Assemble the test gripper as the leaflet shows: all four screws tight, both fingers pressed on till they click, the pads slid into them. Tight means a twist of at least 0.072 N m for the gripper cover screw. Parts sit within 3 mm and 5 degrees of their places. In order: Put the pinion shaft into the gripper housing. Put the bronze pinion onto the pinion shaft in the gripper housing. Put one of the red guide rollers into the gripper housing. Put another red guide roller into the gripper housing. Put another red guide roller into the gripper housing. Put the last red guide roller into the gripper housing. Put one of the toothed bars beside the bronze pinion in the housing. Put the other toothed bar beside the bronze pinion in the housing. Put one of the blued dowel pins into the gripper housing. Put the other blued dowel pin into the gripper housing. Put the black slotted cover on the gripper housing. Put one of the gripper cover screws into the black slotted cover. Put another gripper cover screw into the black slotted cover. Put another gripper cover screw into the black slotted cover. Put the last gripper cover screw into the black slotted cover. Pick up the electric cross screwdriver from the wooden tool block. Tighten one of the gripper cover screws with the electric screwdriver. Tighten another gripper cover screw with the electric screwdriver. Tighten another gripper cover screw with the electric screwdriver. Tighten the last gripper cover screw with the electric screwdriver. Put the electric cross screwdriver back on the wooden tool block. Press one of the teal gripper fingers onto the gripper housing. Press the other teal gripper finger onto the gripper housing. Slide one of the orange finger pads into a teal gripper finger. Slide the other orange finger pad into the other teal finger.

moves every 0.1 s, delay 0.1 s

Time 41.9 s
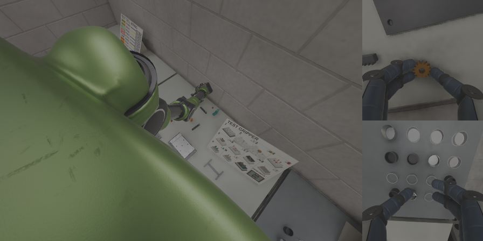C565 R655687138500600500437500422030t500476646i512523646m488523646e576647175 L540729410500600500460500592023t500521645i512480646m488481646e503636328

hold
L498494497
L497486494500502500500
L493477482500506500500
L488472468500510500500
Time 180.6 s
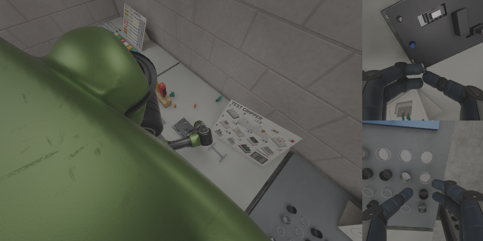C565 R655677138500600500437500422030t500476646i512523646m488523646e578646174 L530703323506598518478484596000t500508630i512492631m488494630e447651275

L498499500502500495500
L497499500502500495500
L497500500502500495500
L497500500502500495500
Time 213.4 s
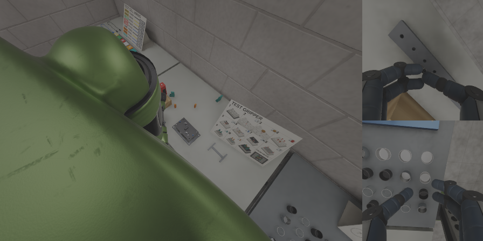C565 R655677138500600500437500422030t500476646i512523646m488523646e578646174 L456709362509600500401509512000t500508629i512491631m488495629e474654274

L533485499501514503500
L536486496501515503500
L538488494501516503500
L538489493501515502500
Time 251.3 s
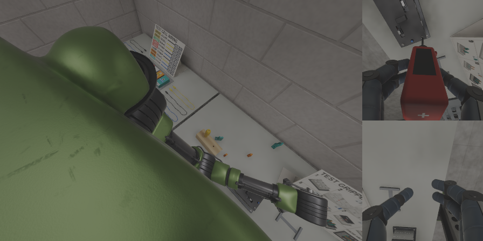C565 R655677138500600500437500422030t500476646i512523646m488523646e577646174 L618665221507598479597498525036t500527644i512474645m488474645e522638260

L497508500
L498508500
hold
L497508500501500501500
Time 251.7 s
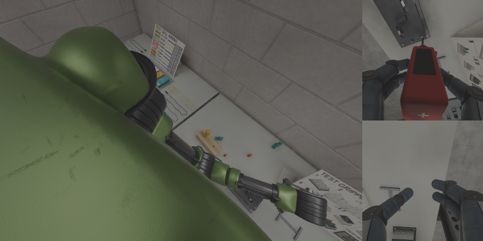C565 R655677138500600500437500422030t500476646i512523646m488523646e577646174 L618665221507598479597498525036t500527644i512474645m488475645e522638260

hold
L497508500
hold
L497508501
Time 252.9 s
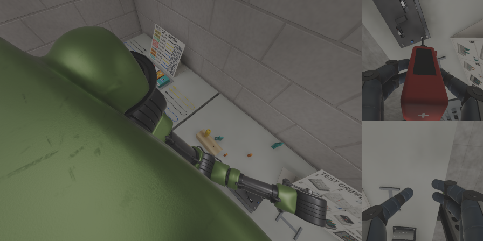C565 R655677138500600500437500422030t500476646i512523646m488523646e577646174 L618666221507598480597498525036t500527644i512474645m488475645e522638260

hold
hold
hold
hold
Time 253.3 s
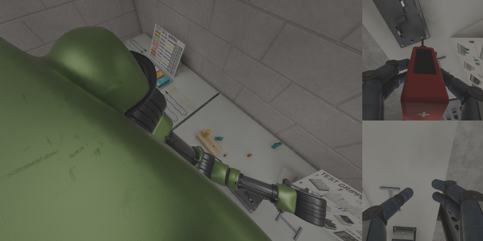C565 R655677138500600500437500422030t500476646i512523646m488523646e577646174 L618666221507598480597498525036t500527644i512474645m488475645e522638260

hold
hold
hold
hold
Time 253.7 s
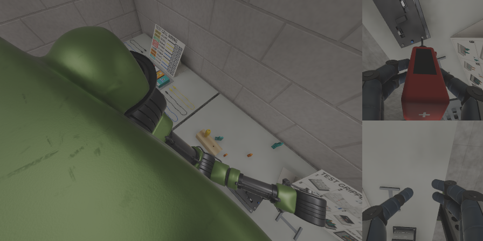C565 R655677138500600500437500422030t500476646i512523646m488523646e577646174 L618666221507598480597498525036t500527644i512474645m488475645e522638260

hold
hold
hold
L497503501
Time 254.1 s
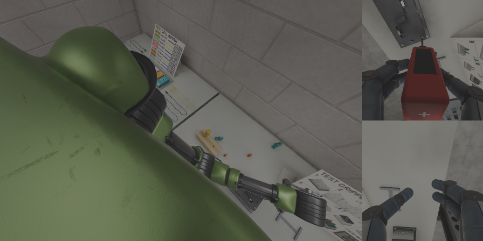C565 R655677138500600500437500422030t500476646i512523646m488523646e577646174 L618666221507598480597498525036t500527644i512474645m488475645e522638260

L497500501
L497496500
L498493500
hold
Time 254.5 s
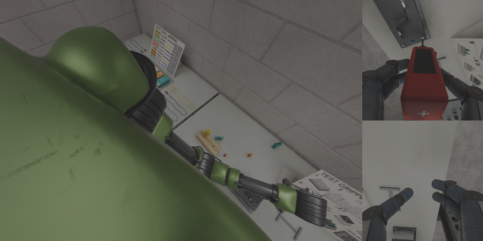C565 R655677138500600500437500422030t500476646i512523646m488523646e577646174 L617666221506598480597499525036t500527644i512474646m488474646e521638260

L498494500
hold
hold
hold
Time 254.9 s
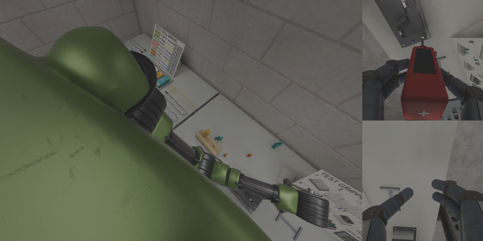C565 R655677138500600500437500422030t500476646i512523646m488523646e577646175 L617664221506598480597499525036t500527644i512474646m488474646e521638260

L499500500500500499500
L499502500
L498504500
L498504500
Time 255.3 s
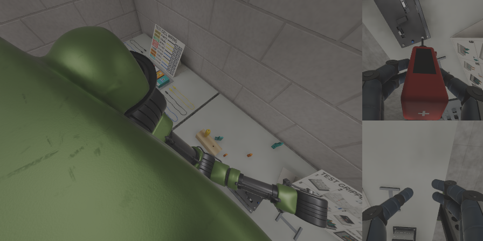C565 R655677138500600500437500422030t500476646i512523646m488523646e577646174 L617665221507598480597498525036t500527644i512474646m488474646e521639260

L498503500
L498503500
L498504501
L498505501
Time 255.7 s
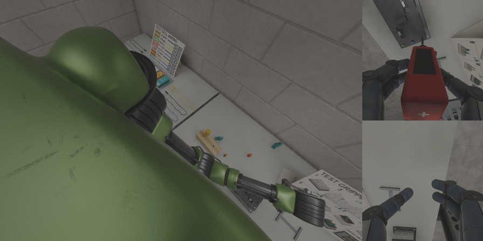C565 R655677138500600500437500422030t500476646i512523646m488523646e577646174 L617666221507598480597498525036t500527644i512474646m488474646e521639260

hold
hold
L498505501501500500500
hold
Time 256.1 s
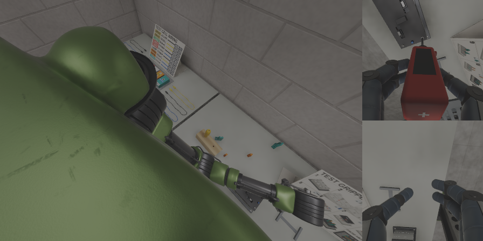C565 R655677138500600500437500422030t500476646i512523646m488523646e577646174 L618667221507598480597498525036t500527644i512474646m488474645e521639260

hold
hold
hold
hold
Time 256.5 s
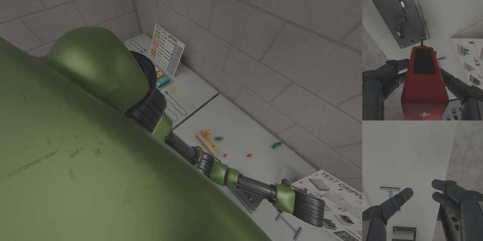C565 R655677138500600500437500422030t500476646i512523646m488523646e577646175 L618667221508598481597497525036t500527644i512474646m488475645e521639260

hold
hold
hold
hold
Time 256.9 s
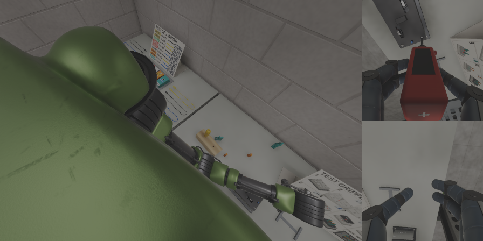C565 R655677138500600500437500422030t500476646i512523646m488523646e577646175 L618667221508598481596498527036t500527644i512473646m488475645e521639260

hold
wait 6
L498502500
L498500500500502500500
L498499500500497500500
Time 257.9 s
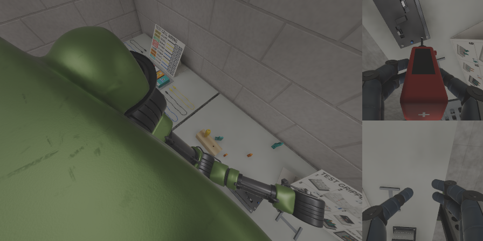C565 R655677138500600500437500422030t500476646i512523646m488523646e577646175 L618667221508598481596498527036t500527644i512473646m488475645e521639260

L498499500500491500500
L498500500500488500500
L498499500500489500500
hold
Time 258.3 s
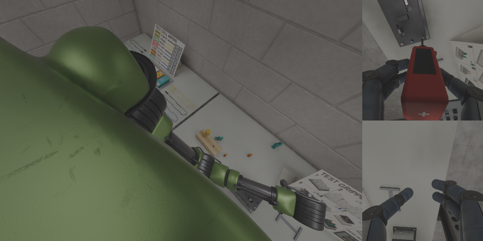C565 R655677138500600500437500422030t500476646i512523646m488523646e577646174 L617666221509598481593498536036t500527644i512474646m488475646e520639259

hold
L498497500
L498494500
L498489500
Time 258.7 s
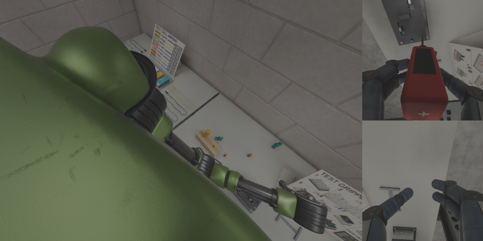C565 R655677138500600500437500422030t500476646i512523646m488523646e577646175 L617666221510598482591498541036t500527644i512474646m488474646e521638259

L498483499
L494480496500504499500
L489480491500508499500
L481485484500514499500
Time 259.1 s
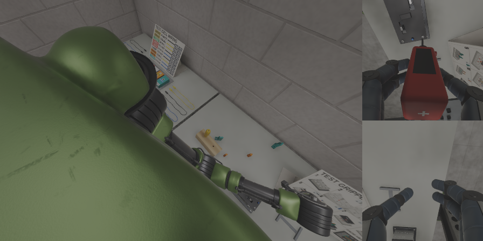C565 R655677138500600500437500422030t500476646i512523646m488523646e577646175 L616661220510598482592498539036t500527644i512474646m488474646e521638258

L476490479500517500500
L473496476500519500500
L473500477499519500500
L478507482499515499500
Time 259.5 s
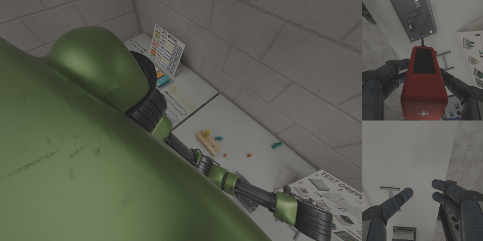C565 R655677138500600500437500422030t500476646i512523646m488523646e577646175 L609658212507598480598497519036t500527644i512474646m488474646e517640258

L485511488499511499500
L491509494500507500500
hold
L498500500
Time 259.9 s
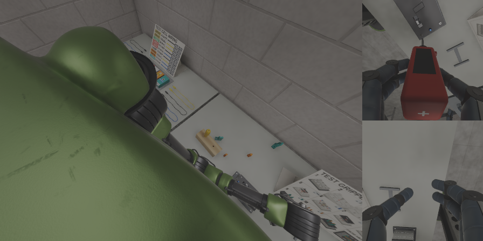C565 R655677138500600500437500422030t500476646i512523646m488523646e577646175 L604662208504598479600497506036t500527644i512474646m488474646e514642258

hold
hold
L498502502
L498506503500500501500
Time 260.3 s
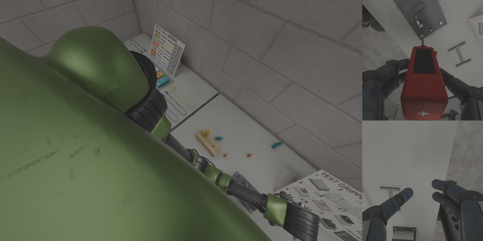C565 R655677138500600500437500422030t500476646i512523646m488523646e577646175 L604662208504598479600497505036t500527644i512474646m488474646e514642258

L498508503
L498507502
L498506501
L498506500
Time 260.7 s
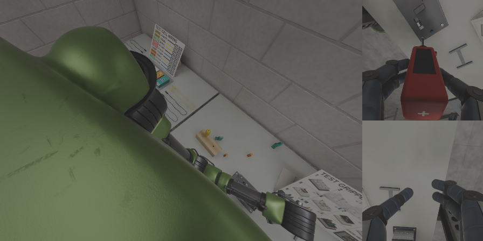C565 R655677138500600500437500422030t500476646i512523646m488523646e577646175 L604665209503598479600498505036t500527644i512474646m488474646e513642259

L498505500
hold
L498505501
hold
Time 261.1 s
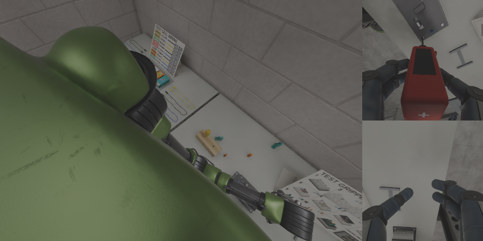C565 R655677138500600500437500422030t500476646i512523646m488523646e577646174 L604666209503598478600498505036t500527644i512474646m488474646e514642259

hold
L498506500501500500500
hold
hold
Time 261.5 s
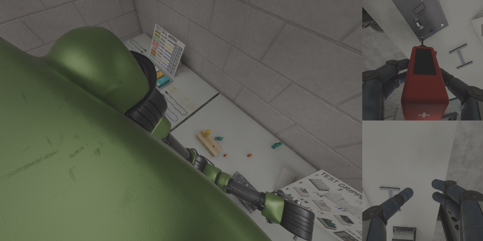C565 R655677138500600500437500422030t500476646i512523646m488523646e577646174 L604666209503598479600498505036t500527644i512474646m488475645e514642259

hold
hold
L498506501
hold
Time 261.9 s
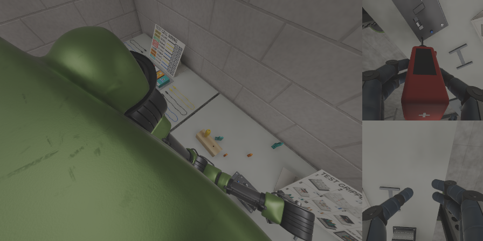C565 R655677138500600500437500422030t500476646i512523646m488523646e577646174 L604666209503598479600498505036t500527644i512474646m488475645e514642259

hold
L497506501
hold
hold
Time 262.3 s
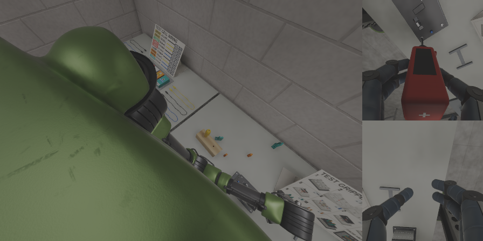C565 R655677138500600500437500422030t500476646i512523646m488523646e577646174 L604666209503598479600498505036t500527644i512474646m488475645e514642259

hold
hold
hold
hold
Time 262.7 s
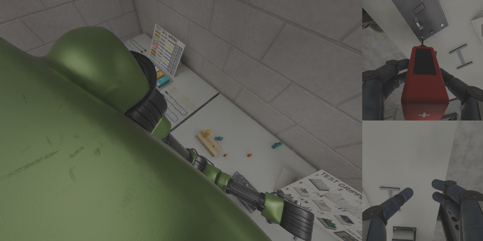C565 R655677138500600500437500422030t500476646i512523646m488523646e577646174 L604666209503598479600498505036t500527644i512474646m488475645e514642259

hold
hold
hold
hold
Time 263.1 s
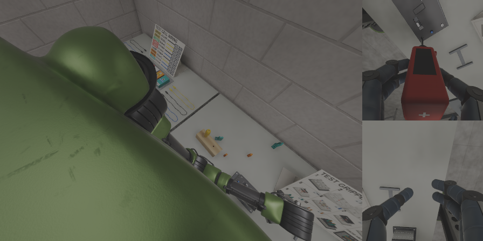C565 R655677138500600500437500422030t500476646i512523646m488523646e577646174 L604666209503598479600498505036t500527644i512474646m488475645e514643259

hold
hold
hold
hold
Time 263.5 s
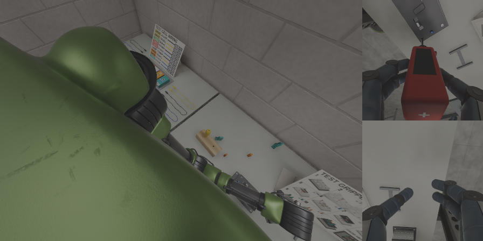C565 R655677138500600500437500422030t500476646i512523646m488523646e577646174 L604666209503598479600498505036t500527644i512474646m488475645e513643259

hold
hold
hold
hold
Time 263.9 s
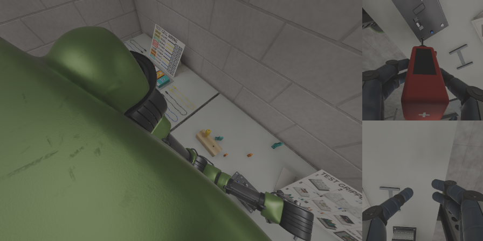C565 R655677138500600500437500422030t500476646i512523646m488523646e577646174 L604667209503598479600498505036t500527644i512474646m488475646e513643259

hold
hold
hold
hold
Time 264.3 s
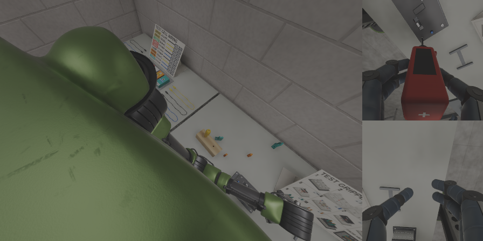C565 R655677138500600500437500422030t500476646i512523646m488523646e577646174 L604667209503598479600498505036t500527644i512474646m488475646e513643259

hold
hold
hold
hold
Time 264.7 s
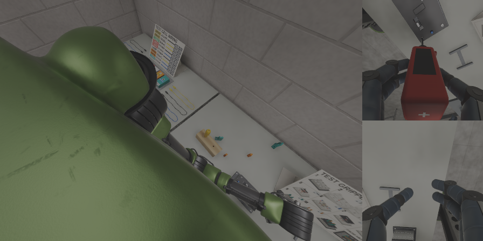C565 R655677138500600500437500422030t500476646i512523646m488523646e577646174 L604667209503598479600498505036t500527644i512474646m488475646e513643259

L498504501
Li500521493m500518494
hold
hold
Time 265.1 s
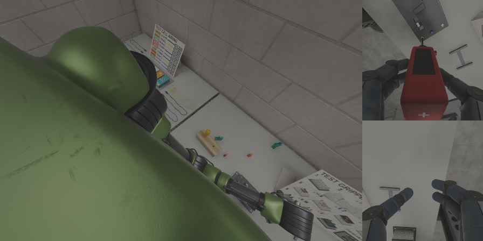C565 R655677138500600500437500422030t500476646i512523646m488523646e577646175 L604667209504598479600498506036t500527644i512473646m488475645e513643259

hold
hold
hold
L498502501
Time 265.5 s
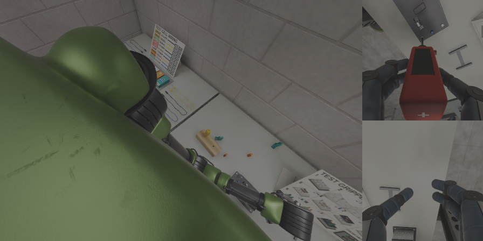C565 R655677138500600500437500422030t500476646i512523646m488523646e577646175 L604667209504598479600498507036t500527644i512473646m488475645e513643259

L498500501500501500500
L498499501500497500500
L498499501500491500500
L498500500501489500500
L498499500501489499500
